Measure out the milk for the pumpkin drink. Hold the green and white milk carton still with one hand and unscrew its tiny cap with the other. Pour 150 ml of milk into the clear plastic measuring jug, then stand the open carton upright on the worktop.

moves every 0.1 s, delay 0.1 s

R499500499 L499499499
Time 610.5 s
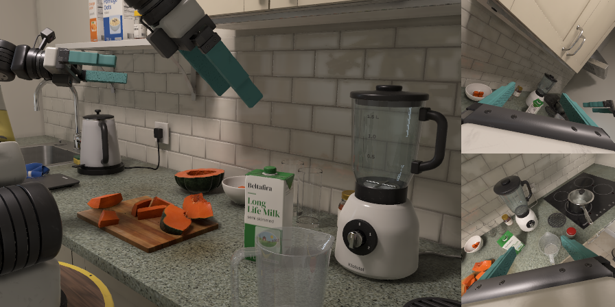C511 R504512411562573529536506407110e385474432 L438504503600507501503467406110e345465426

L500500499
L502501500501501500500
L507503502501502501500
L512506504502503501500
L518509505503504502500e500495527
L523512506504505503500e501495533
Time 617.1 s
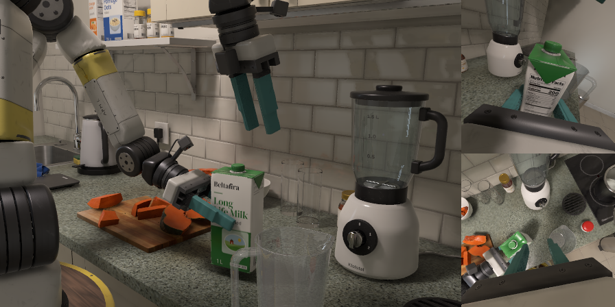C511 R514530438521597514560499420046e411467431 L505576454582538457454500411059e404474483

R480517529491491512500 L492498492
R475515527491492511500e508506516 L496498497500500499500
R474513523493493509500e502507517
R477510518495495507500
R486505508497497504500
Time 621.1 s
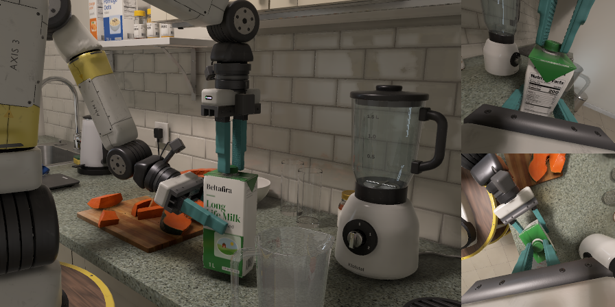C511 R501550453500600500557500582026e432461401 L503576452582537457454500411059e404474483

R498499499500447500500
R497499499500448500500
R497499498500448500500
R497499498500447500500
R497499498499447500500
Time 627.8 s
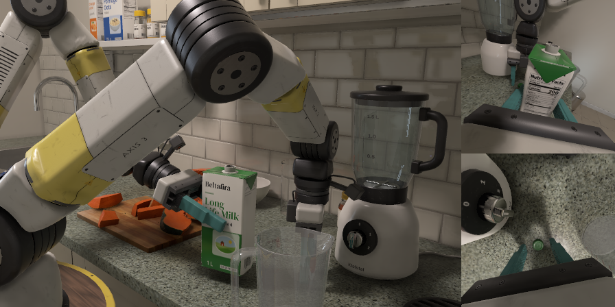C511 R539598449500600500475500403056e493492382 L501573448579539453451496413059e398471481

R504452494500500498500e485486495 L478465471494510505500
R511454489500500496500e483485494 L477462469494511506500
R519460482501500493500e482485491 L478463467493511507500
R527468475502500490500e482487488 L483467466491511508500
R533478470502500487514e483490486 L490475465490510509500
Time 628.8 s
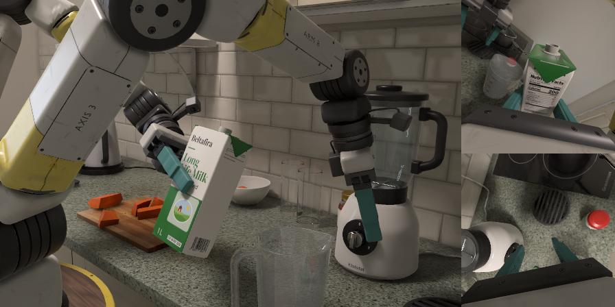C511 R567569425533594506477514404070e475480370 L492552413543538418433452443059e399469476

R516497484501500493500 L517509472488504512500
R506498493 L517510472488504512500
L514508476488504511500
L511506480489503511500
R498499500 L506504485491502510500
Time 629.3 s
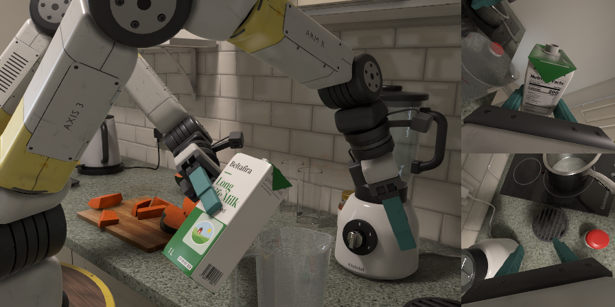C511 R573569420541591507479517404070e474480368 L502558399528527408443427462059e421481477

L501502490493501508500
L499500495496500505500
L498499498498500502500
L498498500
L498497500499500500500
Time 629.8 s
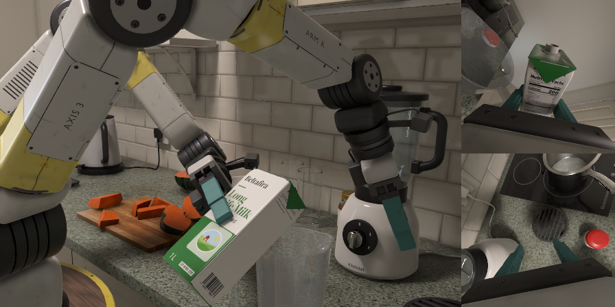C511 R573569420541591507479517404070e474480368 L503560395524522405451419469059e425484478

hold
hold
hold
L498498501
L498498501499500501500
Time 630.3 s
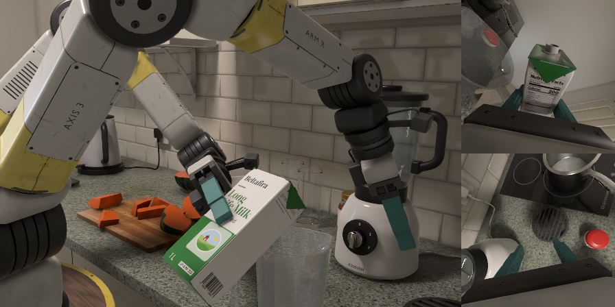C511 R573569420541591507479517404070e474480368 L503559395524522405451418469059e425484478

hold
L498497500499500500500
hold
L498498500499500501500
L497499499496500505500
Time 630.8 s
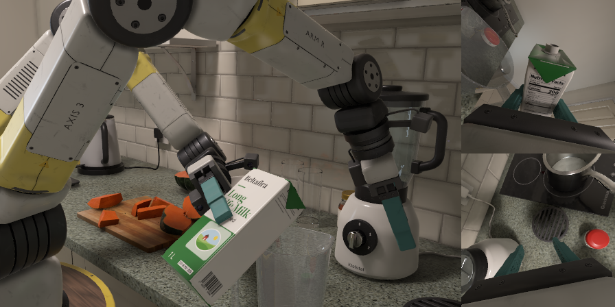C511 R573569420541591507479517404070e474480368 L503559395524522405452418469059e425484478

L495499497493500509500
L494499497492500511500
L493498497492500512500
L494497498492500512500
L495496498492500512500
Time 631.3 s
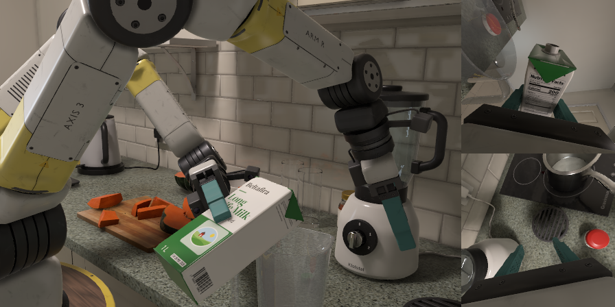C511 R573569420541591507479517404070e474480368 L501560393520514403468407480059e428488480

L497496499492500511500
L497495499492500510500
L497495499494500509500
L497495499495500507500
L498495500496500505500
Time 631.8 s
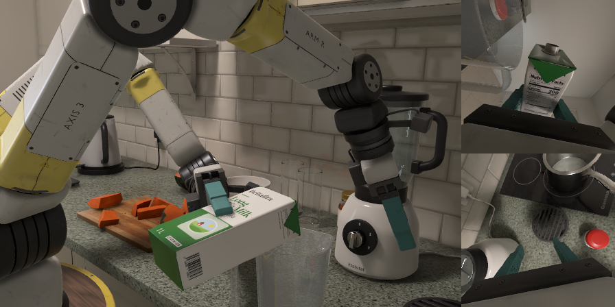C511 R573569420541591507479517404070e474480368 L500558393518506402487401492059e430491481

L499496500497500504500
L499497500
hold
hold
hold
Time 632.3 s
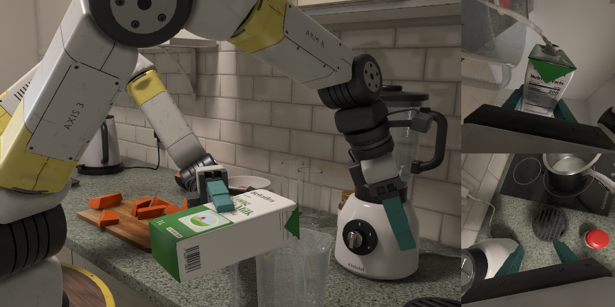C511 R573569420541591507479517404070e474480368 L500558393518504402492400495059e431491482

hold
hold
hold
hold
hold
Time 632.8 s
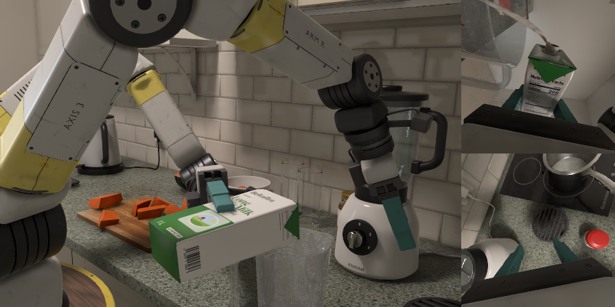C511 R573569420541591507479517404070e474480368 L500558393518504402492400495059e431491482

hold
hold
hold
hold
hold
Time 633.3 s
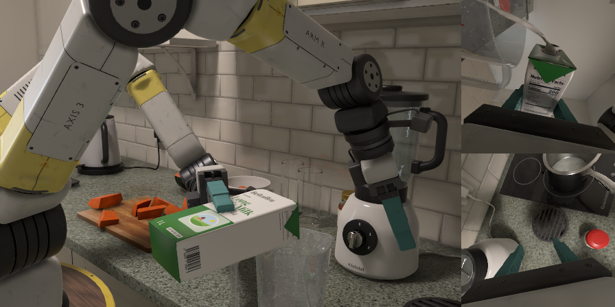C511 R573569420541591507479517404070e474480368 L500558393518504402492400495059e431491482

hold
hold
hold
L498498500499500501500
L498497500498500502500
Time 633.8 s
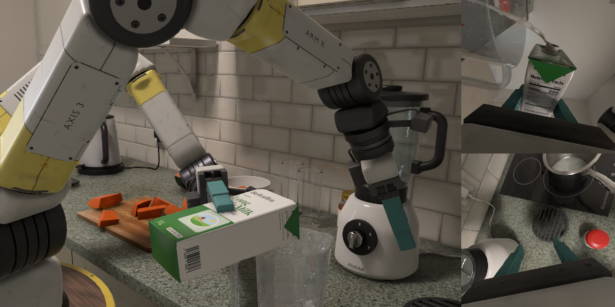C511 R573569420541591507479517404070e474480368 L500558393518504402492400495059e431491482

hold
hold
hold
hold
hold
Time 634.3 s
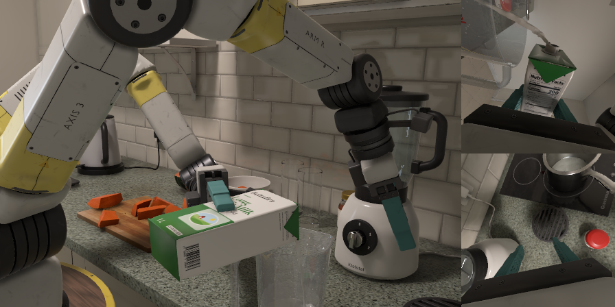C511 R573569420541591507479517404070e474480368 L500557393518503402494400496059e431491482

hold
hold
hold
hold
hold
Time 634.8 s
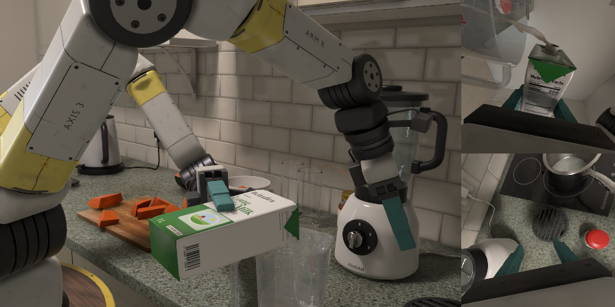C511 R573569420541591507479517404070e474480368 L500557393518503402494400496059e431491482

hold
hold
hold
hold
hold
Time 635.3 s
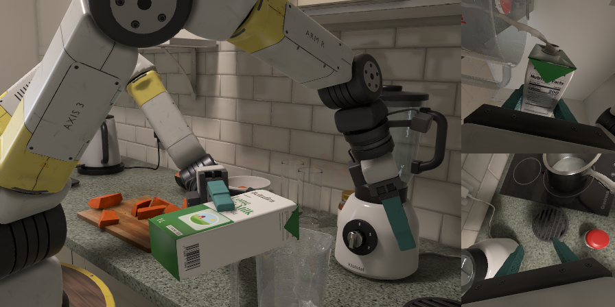C511 R573569420541591507479517404070e474480368 L500557393518503402494400496059e431491482

hold
hold
hold
hold
hold
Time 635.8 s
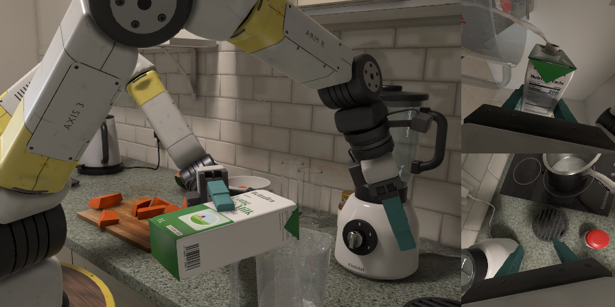C511 R573569420541591507479517404070e474480368 L500557393518503402494400496059e431491482

hold
hold
hold
hold
hold
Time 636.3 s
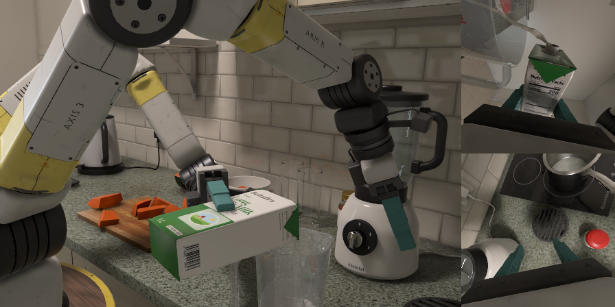C511 R573569420541591507479517404070e474480368 L500557393518503402494400496059e431491482

hold
hold
hold
hold
hold
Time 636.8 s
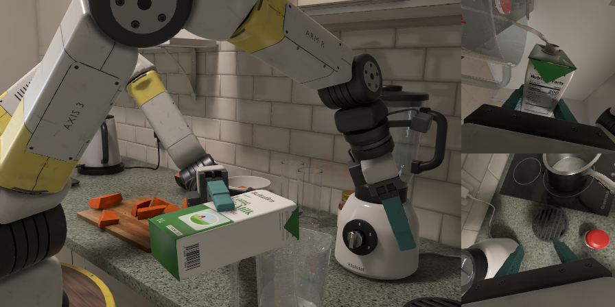C511 R573569420541591507479517404070e474480368 L500557393518503402494400496059e431491482

hold
hold
hold
L499498500500500498500
L499500500504500493500
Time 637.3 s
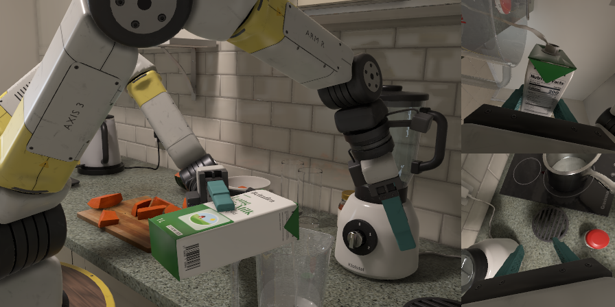C511 R573569420541591507479517404070e474480368 L500557393518503402493400496059e431491482

L499502501508500488500
L500503501509500485500
L501503502509500485500
L502501502509500485500
L503498503509500485500
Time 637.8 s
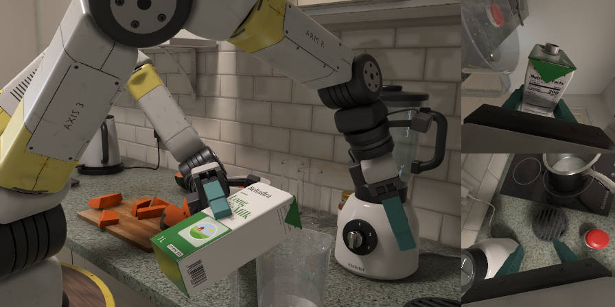C511 R573569420541591507479517404070e474480369 L501560394520514403470407480059e427487480

L503496504508500485500
L504494507508500486500
L502491515509499487500
L499487525510497486500
L496483534511496487500
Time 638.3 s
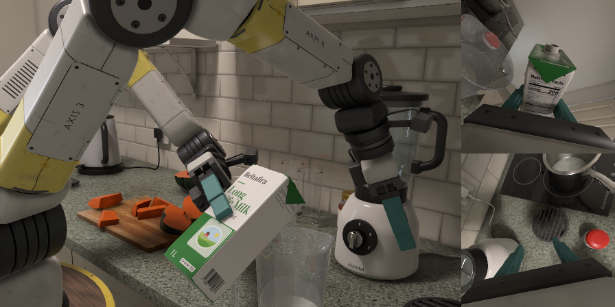C511 R573569420541591507479517404070e474480369 L503557399527525407446424464059e419480479

L494481539511496488500
L494479542511495488500
L493479544511495487500
L494478545511495487500
L494480544511495488500
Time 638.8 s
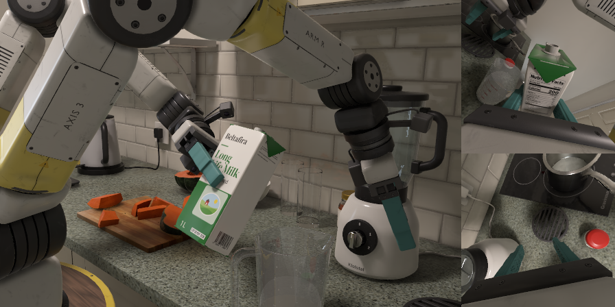C511 R573569420541591507479517404070e474480368 L501547421542537417434450444059e398470478

L498486545511494488500
L503494546510493488500
L510508545509492490500
L517520542508491491500
L521529537506491492500
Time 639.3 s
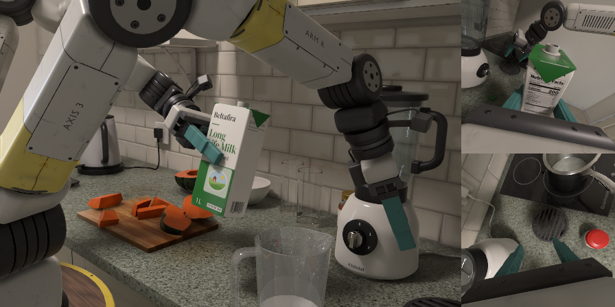C511 R573569420541591507479517404070e474480368 L504546446561541432435477428059e392468480

L522533533505491494500e525514516
L523535532505491495500e528516516
L523535530505491495500
L521534530504491495500
L519532526503492495500
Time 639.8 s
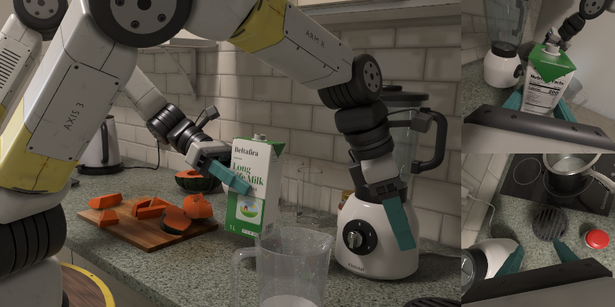C511 R573569420541591507479517404070e474480368 L517566464576540448446493416059e405477489

L514529520503494496500
L509526513502496497500
L505519507
L501513502
L499506500
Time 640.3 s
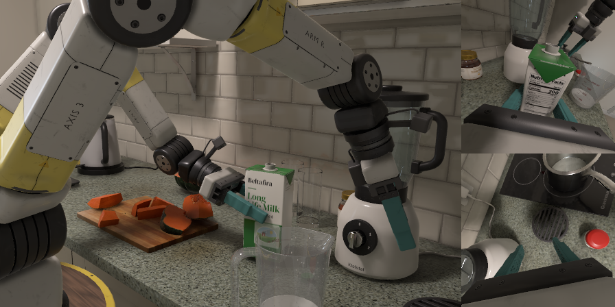C511 R573569420541591507479517404070e474480368 L524580473582538456453499412059e414486495

hold
hold
L499498500
hold
L498498500499500500500
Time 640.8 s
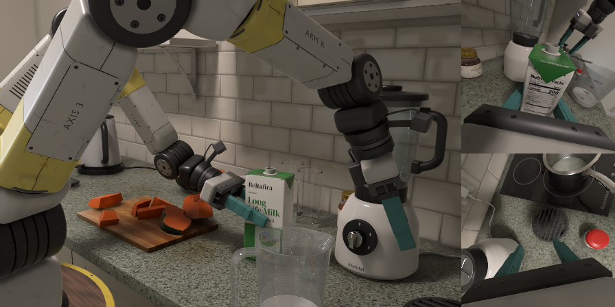C511 R573569420541591507479517404070e474480368 L524581473582538456453499412059e414486495

hold
L498499499501500499516
L499499499
L499499500500500500500
hold
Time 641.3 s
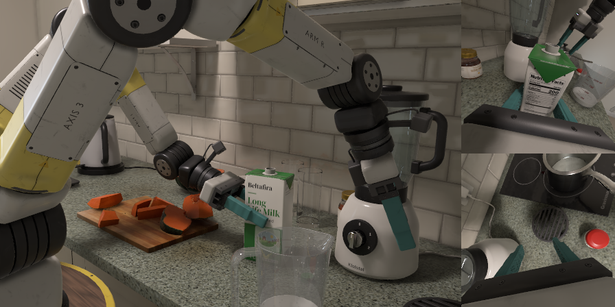C511 R573569420541591507479517404070e474480368 L524581473582537456453500412059e415486495

hold
hold
L498499500500500500535
L492495503501500500500
L485490506
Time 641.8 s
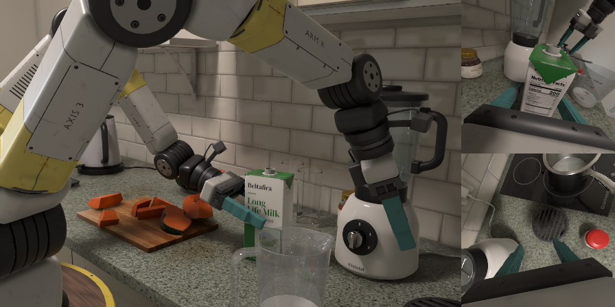C511 R573569420541591507479517404070e474480368 L524581473582537456453499412107e413485495

L477481510
L472473514
L470467515
L470464515
L471464514
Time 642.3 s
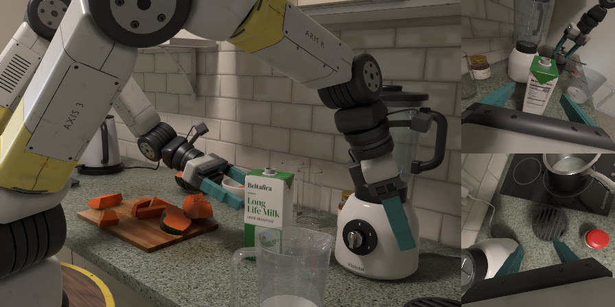C511 R573569420541591507479517404070e474480368 L510568480582538457454500411110e397474491

L472465514
L475470512
L479475510
L487485506
L494494502
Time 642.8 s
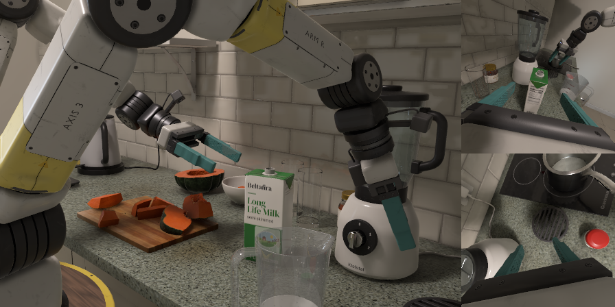C511 R573569420541591507479517404070e475480368 L498552486582538457454500411110e383468484

hold
hold
hold
hold
hold
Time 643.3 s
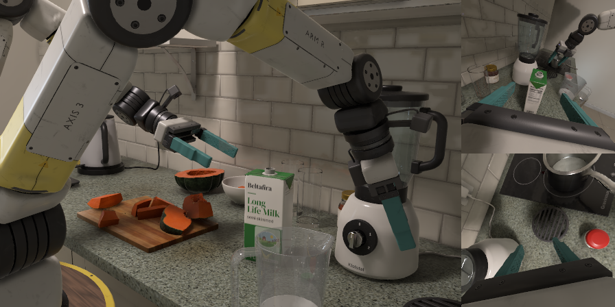C511 R573569420541591507479517404070e474480368 L497551487582538457453500412110e382468484

hold
hold
hold
hold
hold
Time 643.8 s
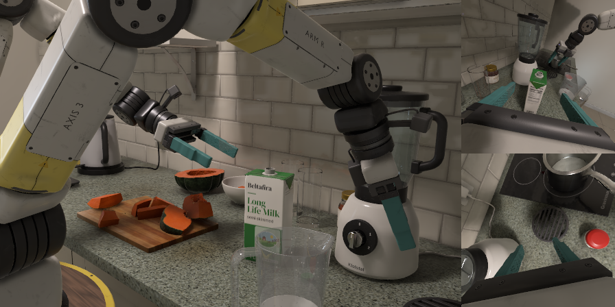C511 R573569420541591507479517404070e474480368 L497551487582538457453500412110e382468484

hold
hold
hold
hold
hold
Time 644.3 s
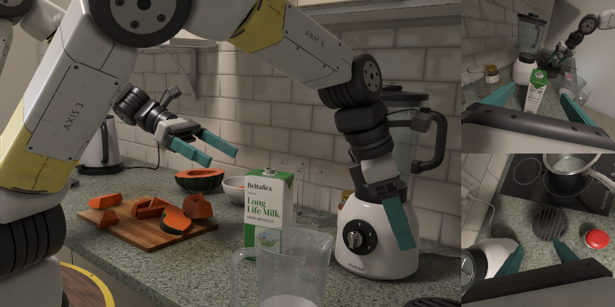C511 R573569420541591507479517404070e474480368 L497551487582538457453500412110e382468484

done
